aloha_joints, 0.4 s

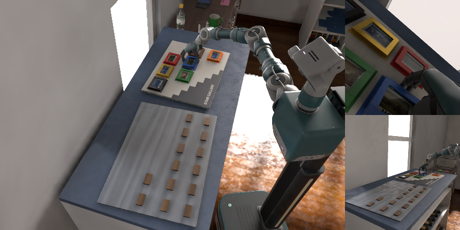R joints 62 95 -93 50 130 -40 -34, 312 -781 39, -10 2 -99, 89 -44 -10, 71, tips 16 6 124, 24 91 125, 6 91 125, -10 42 56, -22 42 51. Torso joints 714. Base. Camera 602 616 1144, -8 -65 -75, -99 12 1
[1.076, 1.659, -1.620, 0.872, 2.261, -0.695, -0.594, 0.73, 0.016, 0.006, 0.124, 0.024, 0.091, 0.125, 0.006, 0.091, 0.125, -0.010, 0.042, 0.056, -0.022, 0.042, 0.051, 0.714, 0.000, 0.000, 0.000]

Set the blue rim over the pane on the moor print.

[1.081, 1.696, -1.701, 0.923, 2.464, -0.585, -0.728, 0.58, 0.016, 0.028, 0.123, 0.023, 0.079, 0.125, 0.006, 0.079, 0.124, -0.011, 0.042, 0.057, -0.022, 0.042, 0.051, 0.714, 0.000, 0.000, 0.000]
